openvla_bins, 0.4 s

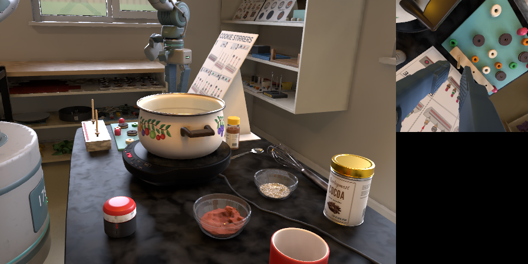R -81 -125 1114, -3 95 32, -77 -22 60, 22. Base. Camera 397, 2 -95 -32

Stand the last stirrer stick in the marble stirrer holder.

128 146 134 128 129 127 45 128 128 128
